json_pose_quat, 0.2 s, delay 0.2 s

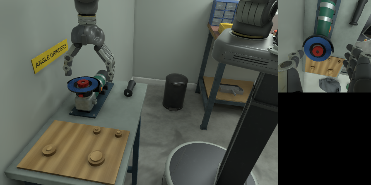R 532 455 177, 1 5 -100, -86 -50 -3, 136, tips 0 -81 176, 30 78 179, 0 78 179, -30 78 178. Camera 53 947 512, 40 -74 -53, -87 -50 4
{"arm": {"position": [0.532, 0.455, 0.177], "rotation": [0.024, -0.867, 0.497, 0.010], "gripper": 0.136, "thumb": [0.000, -0.081, 0.176], "index": [0.030, 0.078, 0.179], "middle": [0.000, 0.078, 0.179], "ring": [-0.030, 0.078, 0.178]}}

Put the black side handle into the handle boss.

{"arm": {"position": [0.526, 0.433, 0.181], "rotation": [0.137, -0.770, 0.622, 0.046], "gripper": 0.111, "thumb": [0.000, -0.070, 0.176], "index": [0.030, 0.060, 0.178], "middle": [0.000, 0.061, 0.178], "ring": [-0.030, 0.058, 0.178]}}
